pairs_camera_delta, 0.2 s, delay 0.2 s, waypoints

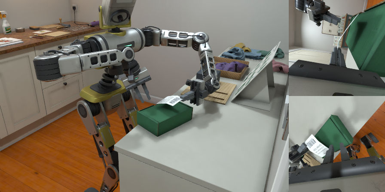R 3 9 1054, 38 83 41, -90 44 -4, 20. L 171 10 1087, -75 28 -59, 5 92 38, 0. Base. Camera 597, 1 -90 -43

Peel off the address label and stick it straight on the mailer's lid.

R: position x=+0 y=+0 z=+0 rotation rx=+0.1 ry=+0.0 rz=+0.0 | L: position x=-1 y=+3 z=-2 rotation rx=+0.0 ry=-0.1 rz=-0.1 | base forward=+0 left=+0 turn_left=+0.0
